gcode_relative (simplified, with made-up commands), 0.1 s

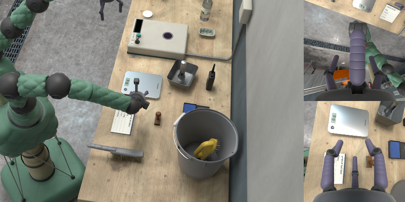R 548 -368 151, 56 49 -67, 83 -25 50, 63. L 568 -66 473, 0 0 -100, 0 -100 0, 102. Camera -116 -1249 1649, 38 45 -81, 80 -60 4

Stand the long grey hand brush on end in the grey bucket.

T1 G91 G1 X-18.6 Y-2.4 Z-0.5 A-3.5 B0.4 C1.9 S63.0
